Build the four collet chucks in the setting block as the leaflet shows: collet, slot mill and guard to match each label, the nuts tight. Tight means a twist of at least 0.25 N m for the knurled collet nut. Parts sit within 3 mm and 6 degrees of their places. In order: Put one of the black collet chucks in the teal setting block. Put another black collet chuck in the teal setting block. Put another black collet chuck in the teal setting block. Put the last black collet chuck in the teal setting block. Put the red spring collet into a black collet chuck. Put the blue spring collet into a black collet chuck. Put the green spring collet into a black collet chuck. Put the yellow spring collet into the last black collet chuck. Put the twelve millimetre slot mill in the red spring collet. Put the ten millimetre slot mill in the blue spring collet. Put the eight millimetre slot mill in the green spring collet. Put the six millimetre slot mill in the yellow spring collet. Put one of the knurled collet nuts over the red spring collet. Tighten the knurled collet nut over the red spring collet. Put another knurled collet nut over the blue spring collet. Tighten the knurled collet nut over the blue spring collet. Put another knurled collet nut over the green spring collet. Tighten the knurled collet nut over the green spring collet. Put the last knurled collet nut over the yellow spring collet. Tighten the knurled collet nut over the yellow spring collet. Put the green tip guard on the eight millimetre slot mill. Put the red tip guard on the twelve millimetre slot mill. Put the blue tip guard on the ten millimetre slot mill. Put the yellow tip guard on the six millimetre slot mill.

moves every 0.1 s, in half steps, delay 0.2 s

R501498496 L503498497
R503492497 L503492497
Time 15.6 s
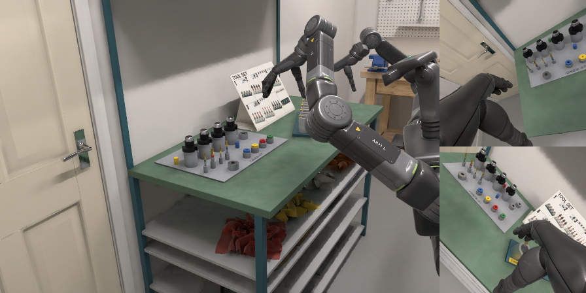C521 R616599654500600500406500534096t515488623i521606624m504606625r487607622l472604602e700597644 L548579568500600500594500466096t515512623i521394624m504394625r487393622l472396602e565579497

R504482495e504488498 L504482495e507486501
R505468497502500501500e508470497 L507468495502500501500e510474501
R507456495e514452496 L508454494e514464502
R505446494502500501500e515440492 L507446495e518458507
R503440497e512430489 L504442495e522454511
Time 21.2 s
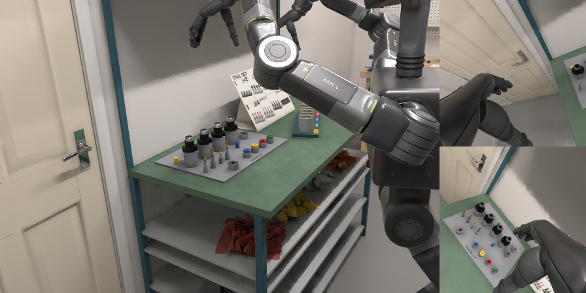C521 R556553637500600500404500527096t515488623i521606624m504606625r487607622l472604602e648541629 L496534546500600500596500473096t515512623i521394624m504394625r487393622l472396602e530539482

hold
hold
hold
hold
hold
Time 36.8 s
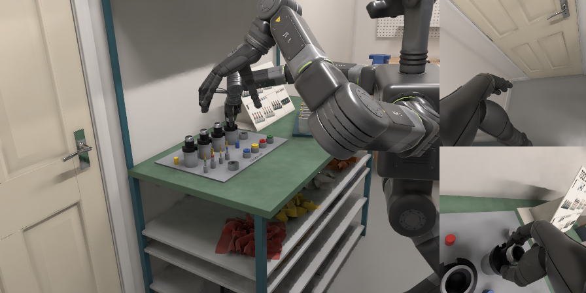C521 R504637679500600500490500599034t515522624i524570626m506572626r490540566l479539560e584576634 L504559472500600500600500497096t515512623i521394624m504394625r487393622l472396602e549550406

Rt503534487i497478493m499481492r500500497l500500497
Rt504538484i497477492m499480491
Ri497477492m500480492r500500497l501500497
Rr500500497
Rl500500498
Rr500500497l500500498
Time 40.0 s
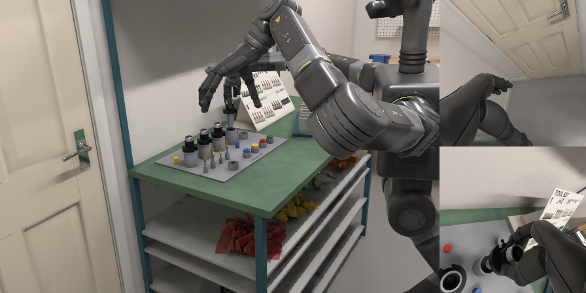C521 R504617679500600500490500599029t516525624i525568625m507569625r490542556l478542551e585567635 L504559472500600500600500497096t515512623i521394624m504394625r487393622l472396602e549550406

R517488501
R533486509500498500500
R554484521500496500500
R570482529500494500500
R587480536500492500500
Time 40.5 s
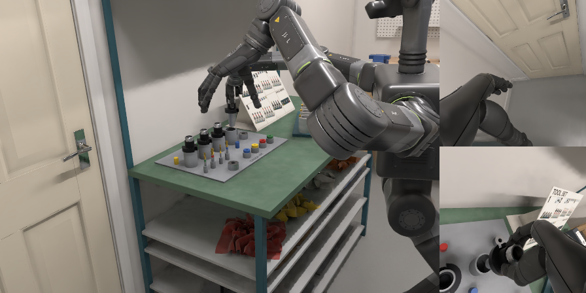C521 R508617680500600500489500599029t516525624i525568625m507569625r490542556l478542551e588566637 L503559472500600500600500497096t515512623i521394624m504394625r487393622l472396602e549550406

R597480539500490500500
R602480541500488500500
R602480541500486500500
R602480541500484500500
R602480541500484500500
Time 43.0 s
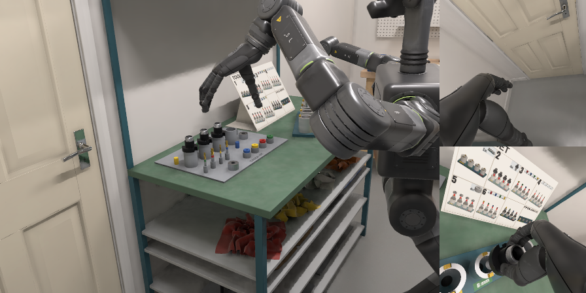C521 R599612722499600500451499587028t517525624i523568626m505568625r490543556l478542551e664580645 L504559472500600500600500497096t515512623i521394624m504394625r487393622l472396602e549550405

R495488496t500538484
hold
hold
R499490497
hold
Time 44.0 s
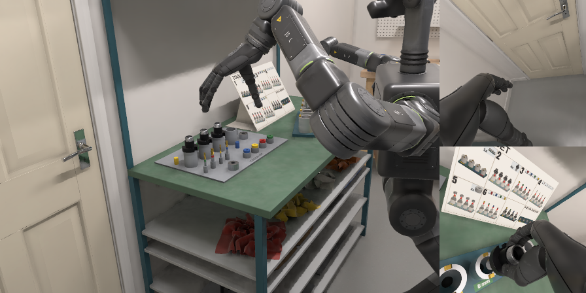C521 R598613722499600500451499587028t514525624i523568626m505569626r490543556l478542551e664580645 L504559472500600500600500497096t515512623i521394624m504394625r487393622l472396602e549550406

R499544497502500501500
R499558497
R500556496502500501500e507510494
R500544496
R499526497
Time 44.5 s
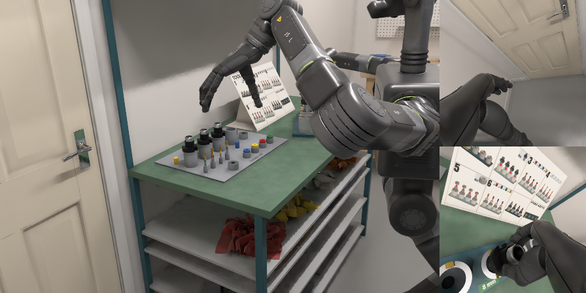C521 R598626722500600502451498587028t514525624i523568626m505569626r490543556l478542551e666580644 L504559472500600500600500497096t515512623i521394624m504394625r487393622l472396602e549550406

R499516497
R499506497
R499502497
hold
R500494496t505538484i498479493m500480491
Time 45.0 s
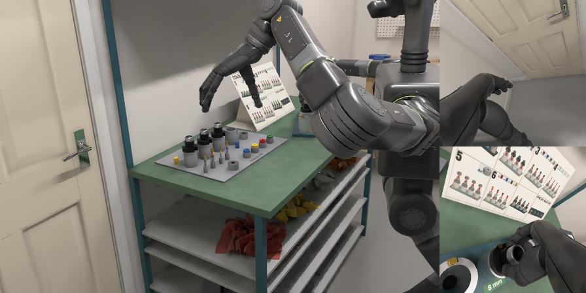C521 R598633722499600502451498587028t514525624i524568626m505569626r490543556l478542551e666582644 L504559472500600500600500497096t515512623i521394624m504394625r487393622l472396602e549550405

hold
hold
hold
R499500497t502520494i498490497m500489496
Rt499500500i499500500m500499500
Rt500499500i500501500m500501500
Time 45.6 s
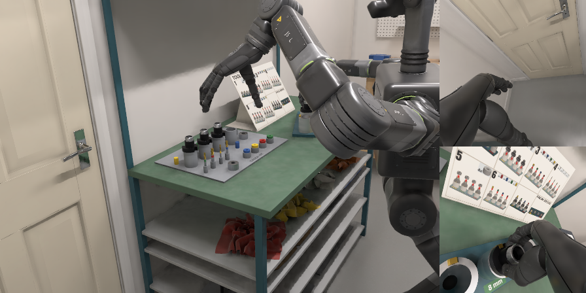C521 R598634722499600502451497587028t514525624i525567626m505569626r490543556l478542551e666581644 L504559472500600500600500497096t515512623i521394624m504394625r487393622l472396602e549550406

Rt500499500i500502500m500501500
Rt500499500i500502500m500502500
Rt500498500i500502500m500502500
Rt501492500i499507500m501508500r500499502l500499503
Rt501489500i499511500m501512499r500498506
Rt501492500m501509499r500499505l501498506
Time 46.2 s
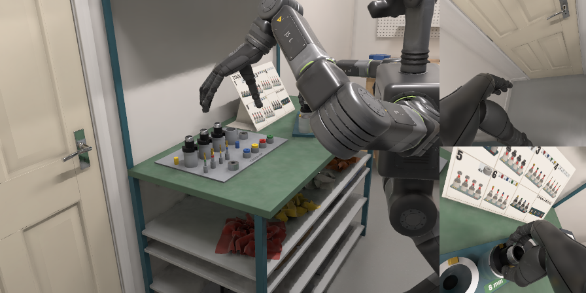C521 R598634722499600502451497587036t513521624i525571626m505573626r490543556l478542551e666581644 L504559472500600500600500497096t515512623i521394624m504394625r487393622l472396602e549550406

Rm501503499r500499503l500499503
Rm501499500r500500502l500500503
Rr500500502l500500502
R499486497r500500502
R499468497500498500500i499500500r500500502
R487448490r500500502l501500501
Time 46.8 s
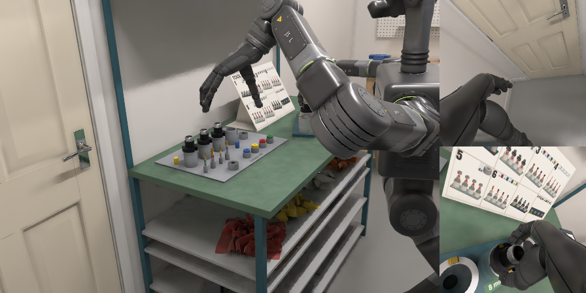C521 R598634722499600502451498587055t515512624i524581626m506582625r490541563l478540557e666581644 L504559472500600500600500497096t515512623i521394624m504394625r487393622l472396602e549550406

R466438473500494500500
R439444456501492498500r500499501
R417466441501492498500l500499501
R406486431500490500500
R404496428498488499500
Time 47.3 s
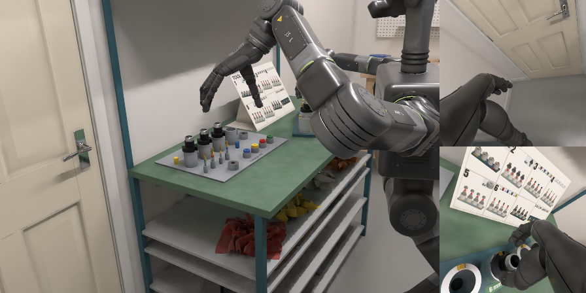C521 R590622716499600503448497585055t515512624i523581626m506581625r490540566l479540559e664580645 L504559472500600500600500497096t515512623i521394624m504394625r487393622l472396602e549550406

R403498430498488499500
R403498430500488500500
R404498428500488500500
R404498426500486500500
R404496428498486499500
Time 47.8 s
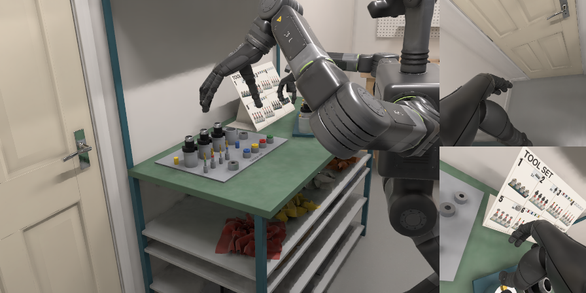C521 R569621701499600502440498580055t515512624i523581626m506581625r490540566l479539560e656576648 L504559472500600500600500497096t515512623i521394624m504394625r487393622l472396602e549550406

R405498429498486499500
R404496428499486502500e430476507 Le499500502
R404498428500484500500
R404494431500484500500
R405498429500484500500
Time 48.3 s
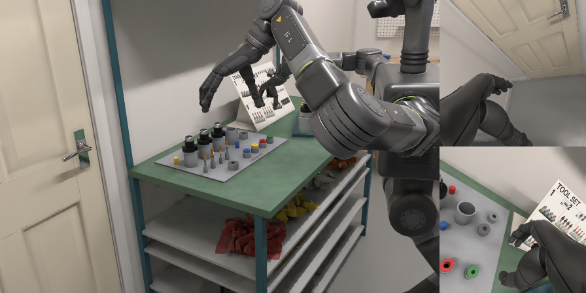C521 R545622683499600501431499573055t515512624i523581626m506581625r490540566l479539560e640572651 L504559472500600500600500497096t515512623i521394624m504394625r487393622l472396602e549550406

R406498427499486502500
R405500429500486500500
R405498429500486500500
R405496429500484500500e412482476
R407496430500486500500
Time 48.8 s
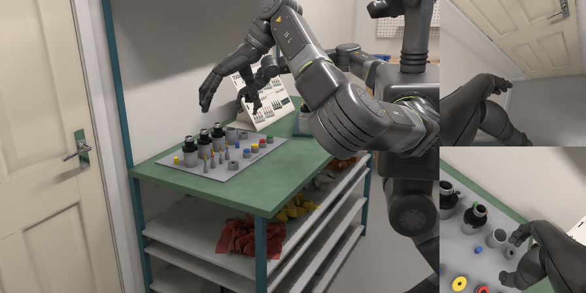C521 R518622663500600501421499562055t515512624i523581626m506581625r490540566l479539560e615567649 L504559472500600500600500497096t515512623i521394624m504394625r487393622l472396602e549550406

R407496430500486500500
R408498428500486500500
R407496430499488502500
R405498429499488502500
R407498430499490502500
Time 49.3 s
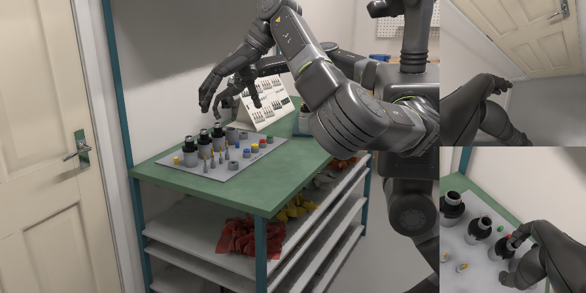C521 R497622648501600501415500553055t515512624i523581626m506581625r490540566l479539560e597565642 L504559472500600500600500497096t515512623i521394624m504394625r487393622l472396602e549550406

R407498430502490501500
R409498431502492501500
R417500437500492500500
R434504449
R454510465501498503500
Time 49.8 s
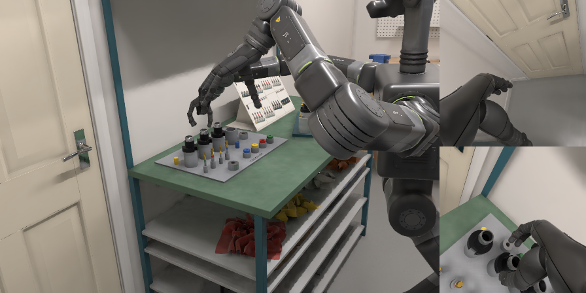C521 R473622630501600500411500545055t515512624i523581626m506581625r490540566l479539560e574567625 L504559472500600500600500497096t515512623i521394624m504394625r487393622l472396602e549550406

R479512483
R495510496
hold
hold
hold
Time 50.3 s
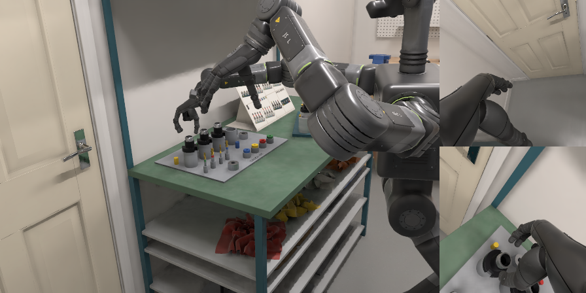C521 R462624622500600500410500543055t515512624i523581626m506581625r490540566l479539560e564571612 L504559472500600500600500497096t515512623i521394624m504394625r487393622l472396602e549550406

hold
hold
R504498502
R505498504
R506498505
hold
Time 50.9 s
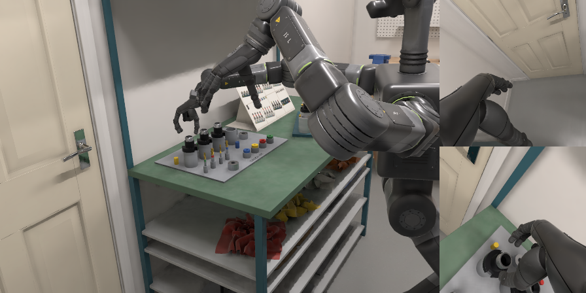C521 R462625622500600500410500543055t515512624i523581626m506581625r490540566l479539560e564571612 L504559472500600500600500497096t515512623i521394624m504394625r487393622l472396602e549550406

R504498502
hold
hold
R504508502
R505520504
R505530504
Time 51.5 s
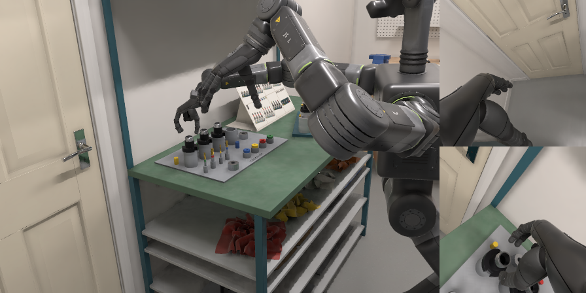C521 R463625622500600500410500543055t515512624i523581626m506581625r490540566l479539560e564571613 L504559472500600500600500497096t515512623i521394624m504394625r487393622l472396602e549550406

R503534504
R504540502500498500500
R504540502
R503532499
R503518499
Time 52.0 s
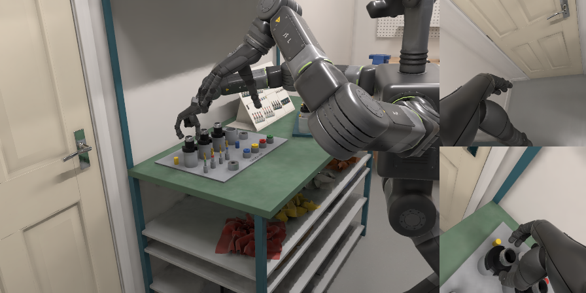C521 R463632623500600500409500542055t515512624i523581626m506581625r490540566l479539560e564575613 L504559472500600500600500497096t515512623i521394624m504394625r487393622l472396602e549550406

hold
R504502502
hold
hold
hold
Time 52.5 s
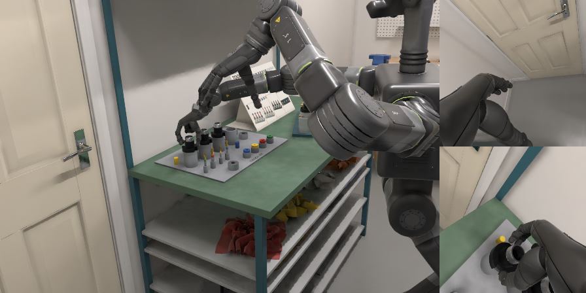C521 R463637623500600501409500542055t515512624i523581626m506581625r490540566l479539560e564578612 L504559472500600500600500497096t515512623i521394624m504394625r487393622l472396602e549550406

Rt500505500i500495500m500495500
hold
Rt500505500i500495500m500495500
Rt500504500i500494500m500495500
Rt500504500i500494500m500495500
Rt500504500i500494500m500495500
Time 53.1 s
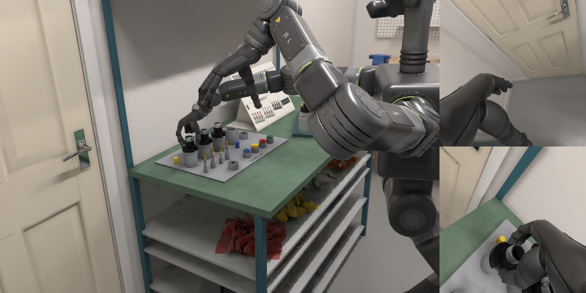C521 R463637623500600500409500542045t515516624i523576626m506577625r490540566l479539560e564578612 L504559472500600500600500497096t515512623i521394624m504394625r487393622l472396602e549550406

Rt500504500i500494500m500495500
Rt500504500i500498499m500495500
Rt500504500i500499499m500499500
Rt501506499i500494499m500497499
Rt502520495i499486497m499490496r500501498l500501498
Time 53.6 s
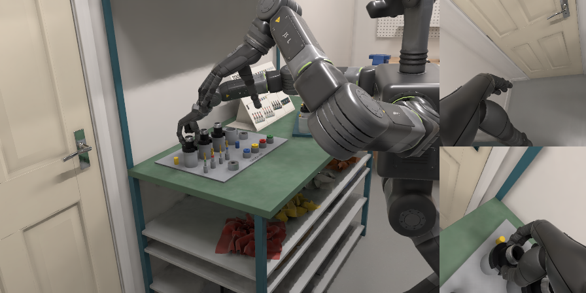C521 R463637623500600501409500542033t515522624i524570626m506570626r490540566l479539560e564578612 L504559472500600500600500497096t515512623i521394624m504394625r487393622l472396602e549550406

Rt503528491i498482495m499485494r500500497l501500497
Rl501500497
Rt503529491i497482495m500485495r500500497l501501497
Rr500500497l501500497
Rt503529490r500500497l500500498
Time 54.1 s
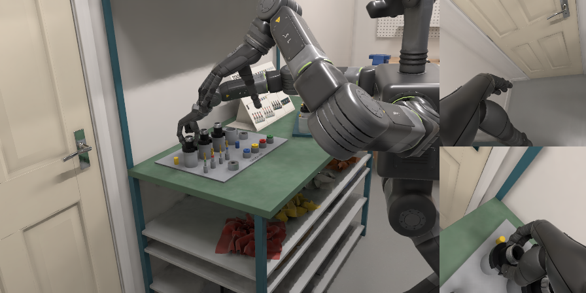C521 R463637623500600501409500542029t515524624i524568625m506568625r490540563l479539557e564578612 L504559472500600500600500497096t515512623i521394624m504394625r487393622l472396602e549550406

Rt504533488i497480494m500484494r500500497l500500498
Rt504538484i497477492m499481492l500500498
R503494499r499501498l500501498
R503492499r499501498
R503484499l500501499
R504476502
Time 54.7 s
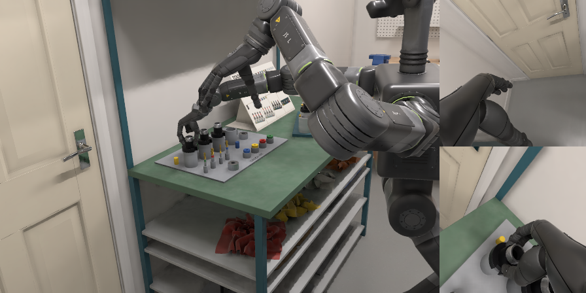C521 R463637623500600501409500542028t515525624i525568626m505568625r490540558l479540553e564577612 L504559472500600500600500497096t515512623i521394624m504394625r487393622l472396602e549550406

R502462501t505538484r500501499l500501499
R503446499
R504432497
R505422498m501481491r500502499
R504424500
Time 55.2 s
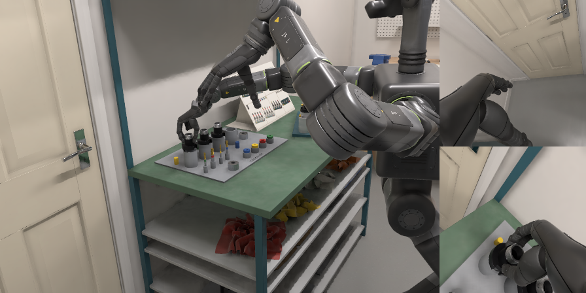C521 R463633623500600500409500542028t515525624i526567626m504567625r490542556l478541551e564575613 L503559472500600500600500497096t515512623i521394624m504394625r487393622l472396602e549550406

R503432499
R503450499
R503462499
R504476500
R504484500
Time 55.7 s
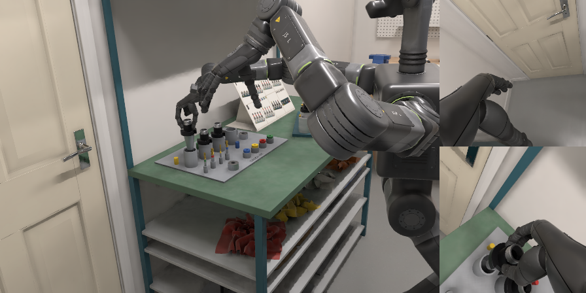C521 R463618623500600500409500542028t515524624i526567626m506568625r490543556l478542551e565568613 L504559472500600500600500497096t515512623i521394624m504394625r487393622l472396602e549550406

hold
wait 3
R505488498
hold
R505488498i495477491
hold
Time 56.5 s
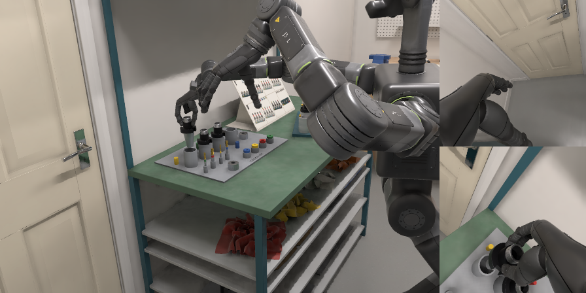C521 R463617623500600500409500542028t515524624i526567626m506568625r490543556l478542551e565567614 L504559472500600500600500497096t515512623i521394624m504394625r487393622l472396602e549550406

hold
R505472498500506500500
R509452500500512500500
R517426506499518502500
R529414514500526500500
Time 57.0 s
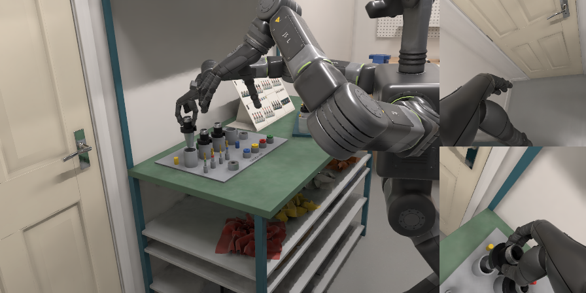C521 R463615623500600500410500544028t515524624i526567626m506567625r490543556l478542551e565565613 L503559472500600500600500497096t515512623i521394624m504394625r487393622l472396602e549550406

R552418527500534500500
R571434538500538500500t506539483
R581460545500540500500
R582476547500542500500e548472543
R577492543500542500500e543478536
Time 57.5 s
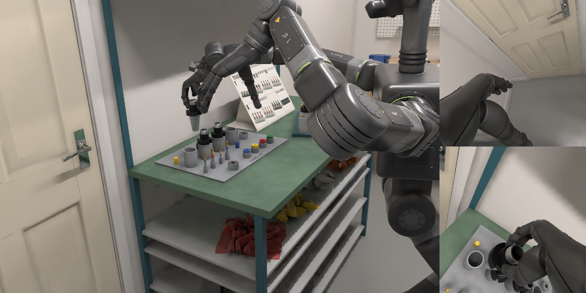C521 R472600628500600500422500563028t515524624i526567626m506567625r490543556l478542551e571556619 L504559472500600500600500497096t515512623i521394624m504394625r487393622l472396602e549550405

R573496541500542500500e538486531
R571496538500540500500e534490527
R571496538498540499500e531492523
R569496537499542497500e531492519
R567494536501542498500e525494516
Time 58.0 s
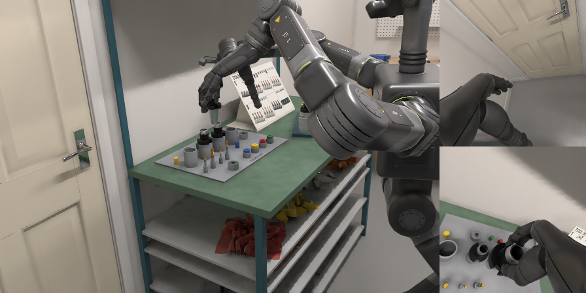C521 R490599639499600500450499587028t516524624i526567626m506567625r490543556l478542551e583552629 L504559472500600500600500497096t515512623i521394624m504394625r487393622l472396602e549550406

R563496534501542498500e520498514
R562496533500542500500e522500515
R562496532500540500500e522498515
R562496532500540500500e523496513
R562496532500540500500i494476491
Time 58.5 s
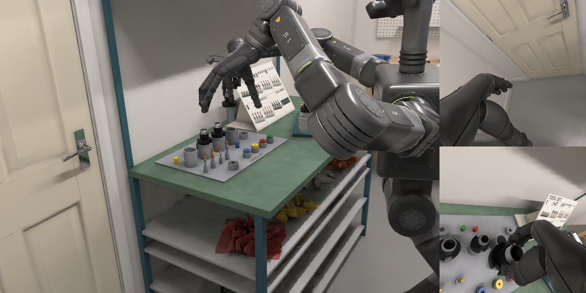C521 R506601648499600500484500599028t516524624i526567626m506567625r490543556l478542551e590551634 L504559472500600500600500497096t515512623i521394624m504394625r487393622l472396602e549550406

R561494531501542498500
R561494531501542498500
R559494530500542500500
R560496533500540500500t503539483i498476492m501482492
R561494531500540500500
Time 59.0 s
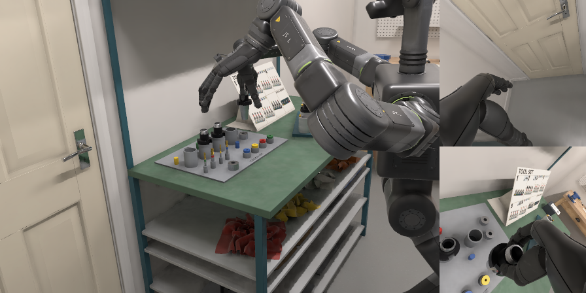C521 R522602658499600501523499597028t518524624i522568626m505567625r490543556l478542551e597552639 L504559472500600500600500497096t515512623i521394624m504394625r487393622l472396602e549550406

R561496531501542498500
R561494531501542498500t501539483i498476491
R561496531500540500500
R561496531502540501500
R564496533502542501500
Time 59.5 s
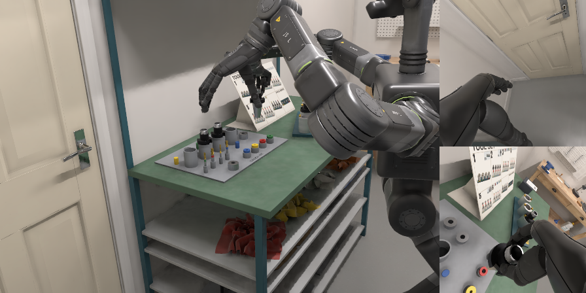C521 R537603667500600501556499583029t517524624i524568626m507567625r490543556l478542551e603554642 L504559472500600500600500497096t515512623i521394624m504394625r487393622l472396602e549550406

R566494533501542498500
R566494533500540500500e524498509
R565496535500540500500e526490506
R567496536500542500500e525484503
R572496536501542498500e525486503
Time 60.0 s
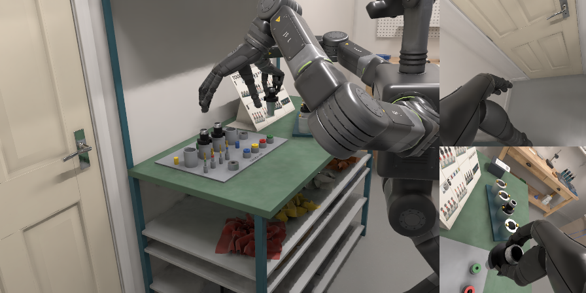C521 R553605676500600501581499558028t515524624i525567626m507568626r490543556l478542551e610555645 L504559473500600500600500497096t515512623i521394624m504394625r487393622l472396602e549550406

R573494537503540499500e529490505
R576494540501540498500e529494505
R581496545500542500500e529496505
R584496546500540500500e531496504
R591498547502538501500e536504508
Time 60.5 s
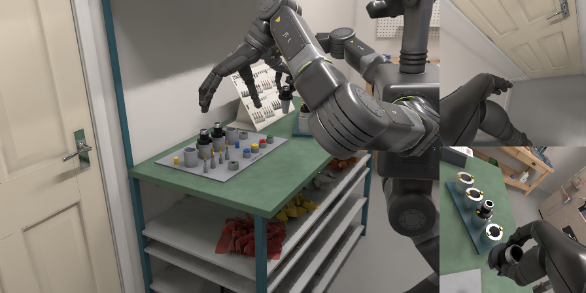C521 R569606686501600501596499529028t515524624i525567626m507568626r490543556l478542551e615553646 L504559472500600500600500497096t515512623i521394624m504394625r487393622l472396602e549550406

R589498546503534499500e532508508
R577502538501526498500e525512507
R555504528501516498500
R529504514500508500500
R514504504
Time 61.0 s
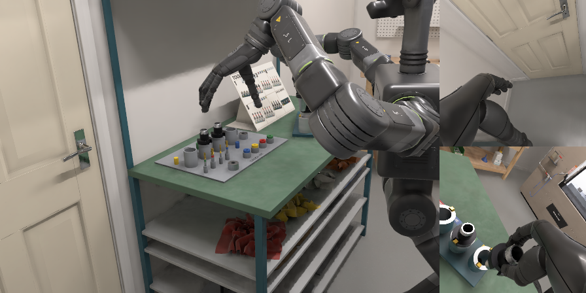C521 R590609698501600501600499499028t515524624i525567626m507568626r490543556l478542551e624555648 L504559473500600500600500497096t515512623i521394624m504394625r487393622l472396602e549550406

R504498497
hold
hold
hold
R500490496502500501500
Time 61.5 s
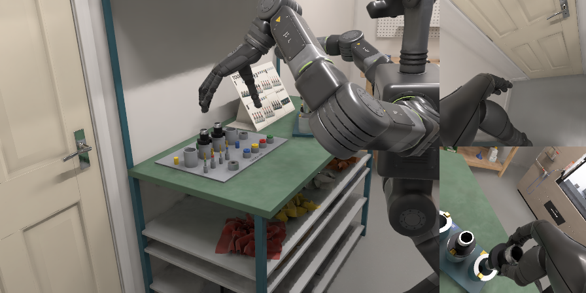C521 R594612700502600501600499495028t515524624i525567626m507568626r490543556l478542551e625556649 L504559472500600500600500497096t515512623i521394624m504394625r487393622l472396602e549550406

R500492496
R500498496
R500508496e500516504
R500520496e498526508
R500530496498500499500e497528505
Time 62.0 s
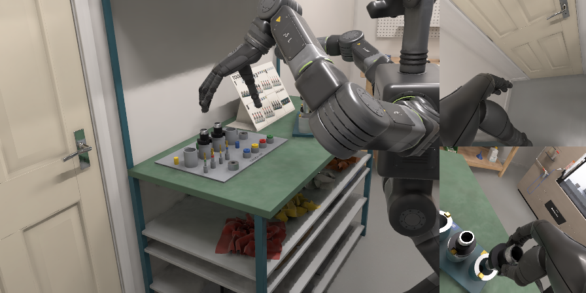C521 R593612700501600501600499495028t515524624i525567626m507568626r490543556l478542551e625557649 L504559473500600500600500497096t515512623i521394624m504394625r487393622l472396602e549550406

R502544496t505539483e500532504 L502498496
R502556496e497534505
R502554496500498500500e496528505
R500542496
R500526496
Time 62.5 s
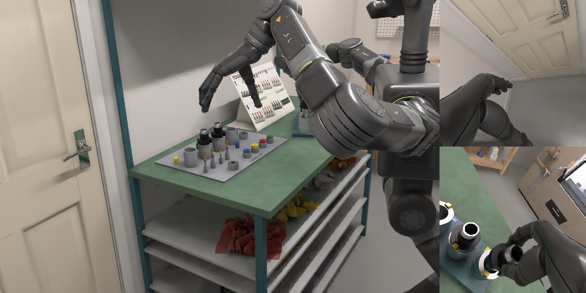C521 R593624700502600500600498495028t515524624i525567626m507568626r490543556l478542551e625564650 L504559473500600500600500497096t515512623i521394624m504394625r487393622l472396602e549550406

R502516496
R502508496
R501504498
hold
R502496496
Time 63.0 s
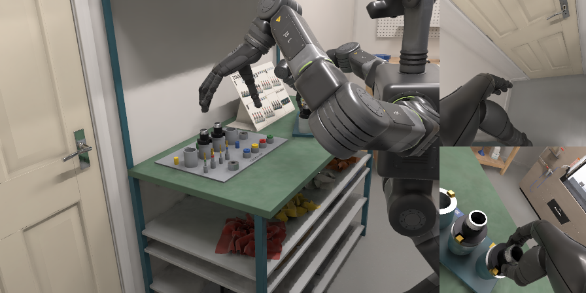C521 R593633700502600500600498496028t515524624i525567626m507567626r490543556l478542551e624568650 L504559473500600500600500497096t515512623i521394624m504394625r487393622l472396602e549550406

hold
hold
hold
R502502496t502521494i497488496m499490496
Rt500501500i500499500m500499500
Rt500499500i500501500m500501500
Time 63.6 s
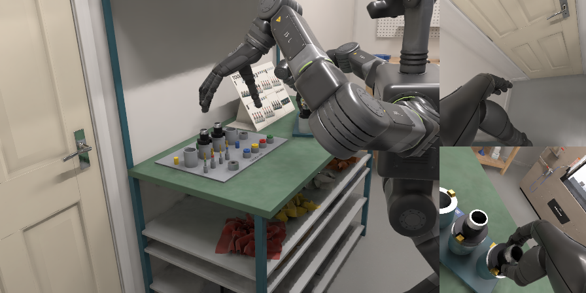C521 R593634700502600500600498496029t515524624i525567626m507567625r490543556l478542551e624568650 L504559472500600500600500497096t515512623i521394624m504394625r487393622l472396602e549550406

Rt500499500i500502500m501502500
Rt500499500i500502500m500502500
Rt500499500i500502500m500503500
Rt500494500i499507500m500508500r500498504l500499503
Rt500489499i499511499m500512499
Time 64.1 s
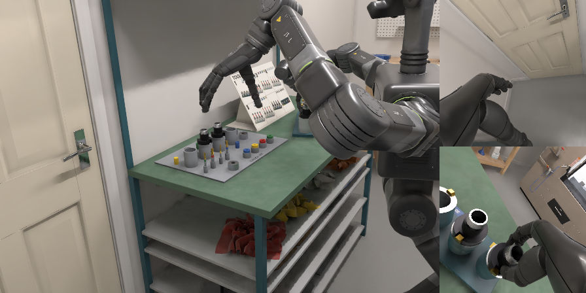C521 R593634700502600500600498496035t515520625i525570626m507570626r490543556l478542551e623568650 L504559472500600500600500497096t515512623i521394624m504394625r487393622l472396602e549550406

Rt500492500m499509500r500498507l501498506
Rt500496500
Rt499500500r500500504l500500503
Rt500501500r500500502l500500502
R499486497r500500502
